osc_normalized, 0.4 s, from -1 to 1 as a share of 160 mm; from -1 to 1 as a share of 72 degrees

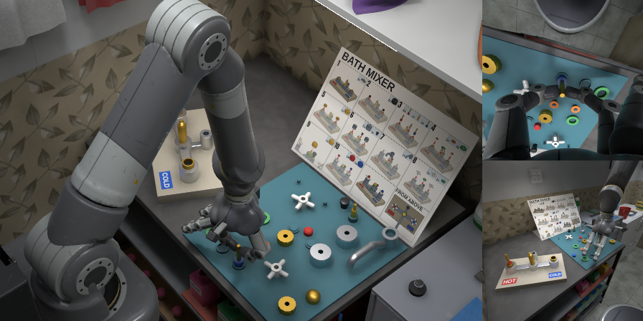R 446 43 58, 0 0 -100, -19 98 0, 7, tips 0 -17 159, 30 125 157, 0 13 161, -30 125 157. Base. Camera -219 -719 1343, 47 53 -71, 75 -66 0

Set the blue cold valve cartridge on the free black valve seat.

[0.000, 0.000, 0.037, 0.000, 0.000, 0.000, 1.00, 0.000, 0.022, -0.018, 0.000, -0.052, 0.043, 0.000, -0.037, -0.023, 0.000, -0.063, 0.048, 0.000, 0.000, 0.000]
